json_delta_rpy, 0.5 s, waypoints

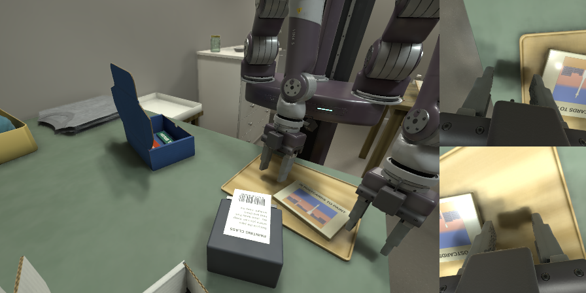R 364 1 36, 17 -5 -98, -37 -93 -1, 52. L 457 223 37, 16 -6 -98, -38 -93 0, 52. Base. Camera 825 103 379, -74 -43 -52, -52 86 2

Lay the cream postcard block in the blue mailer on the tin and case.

{"right": {"position": {"x": 2.3, "y": 6.5, "z": -15.4}, "rotation": {"roll": 0.1, "pitch": -0.1, "yaw": 0.0}}, "left": {"position": {"x": -1.8, "y": -4.6, "z": -16.4}, "rotation": {"roll": 0.0, "pitch": -0.1, "yaw": 0.0}}}
